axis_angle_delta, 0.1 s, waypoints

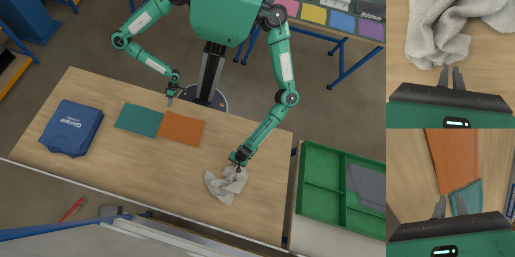R 406 -195 888, 58 1 -81, 81 1 58, 23. L 677 338 856, 14 0 -99, -17 -98 -2, 11. Base. Camera 1034 64 2123, -38 -4 -93, -28 96 8

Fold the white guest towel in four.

right position: 0.0 0.0 0.0; rotation: 0.92 0.40 0.00 0.2
left position: 0.1 -0.3 0.1; rotation: 0.17 0.06 -0.98 22.2; gripper: 2.1
base: 0.0 0.1 0.0
